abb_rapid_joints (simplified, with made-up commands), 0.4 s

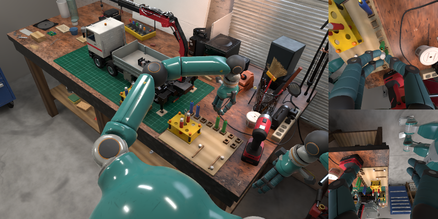R joints 118 100 -62 134 124 -78 -108, 360 -191 989, 4 33 -94, -99 12 0, 110, tips 0 -64 146, 12 63 147, -12 63 147. L joints 132 44 -88 70 -71 94 20, 590 76 954, -2 4 -100, 84 -54 -4, 3, tips 0 11 146, 12 -12 147, -12 -5 145. Torso joints 368. Base. Camera -227 -184 1735, 60 41 -69, 57 -82 0
T_ROB_R: MoveAbsJ [117.7,99.9,-62.0,134.0,123.8,-77.9,-108.5], v10, fine, tool0;
T_ROB_R: g_MoveTo 109.8;
T_ROB_R: Set_thumb [0.0,-63.8,145.7];
T_ROB_R: Set_index [11.5,63.1,146.8];
T_ROB_R: Set_middle [-11.5,63.1,146.8];
T_ROB_L: MoveAbsJ [132.2,44.2,-87.6,69.6,-71.4,93.7,20.1], v10, fine, tool0;
T_ROB_L: g_MoveTo 3.0;
T_ROB_L: Set_thumb [0.0,11.4,145.5];
T_ROB_L: Set_index [11.5,-12.1,147.3];
T_ROB_L: Set_middle [-11.5,-5.4,145.1];
Set_torso [367.5];
Set_base [0.0,0.0,0.0];

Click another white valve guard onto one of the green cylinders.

T_ROB_R: g_MoveTo 109.9;
T_ROB_R: Set_thumb [0.0,-64.0,145.7];
T_ROB_R: Set_index [11.5,62.6,147.2];
T_ROB_R: Set_middle [-11.5,62.6,147.2];
T_ROB_L: MoveAbsJ [131.5,43.4,-87.8,66.8,-70.4,95.8,18.0], v30, fine, tool0;
T_ROB_L: g_MoveTo 0.0;
T_ROB_L: Set_thumb [0.0,7.4,144.0];
T_ROB_L: Set_index [11.5,-6.4,145.4];
T_ROB_L: Set_middle [-11.5,-5.4,145.0];
